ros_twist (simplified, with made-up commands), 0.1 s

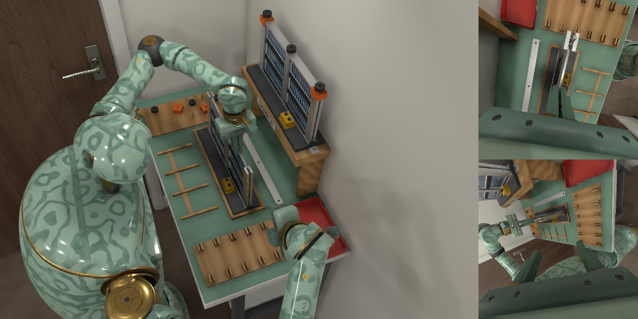R 433 -141 326, -3 70 -71, 4 -71 -70, 69. L 458 203 185, 1 -19 -98, -100 -4 0, 2. Base. Camera 176 -625 1259, 20 58 -79, 95 -32 1

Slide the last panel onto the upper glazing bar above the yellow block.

right_twist: {linear: {x: 0.000, y: 0.000, z: 0.000}, angular: {x: 0.00, y: 0.00, z: 0.00}}
right_gripper: {position: 0.069}
left_twist: {linear: {x: -0.001, y: -0.004, z: -0.001}, angular: {x: 0.00, y: 0.00, z: 0.00}}
left_gripper: {position: 0.035}
cmd_vel: {linear: {x: 0.000, y: 0.000}, angular: {z: 0.00}}
